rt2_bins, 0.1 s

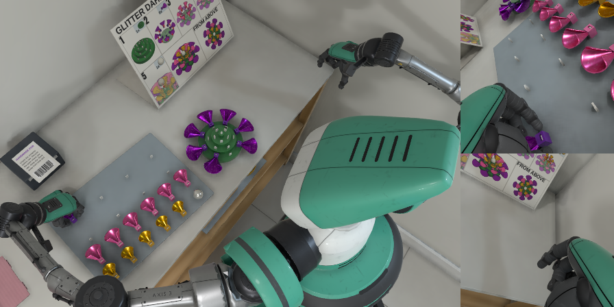R 388 -331 1032, -1 -1 -100, 100 -1 -1, 52, tips 15 1 125, 15 92 126, 6 43 74, -10 40 66, -22 39 59. L 504 476 825, 0 1 -100, -18 98 1, 11, tips 15 -28 125, 15 -66 126, 6 -43 75, -10 -40 66, -22 -39 59. Camera 27 384 1938, 31 -32 -89, -59 -80 8

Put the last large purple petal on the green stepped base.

0 128 128 128 128 128 128 118 128 128 128 128 128 128 128 128 128 128 128 128 128 128 128 128 128 128 128 128 128 225 128 128 128 128 128 128 128 128 128 128 128 128 128 128 128
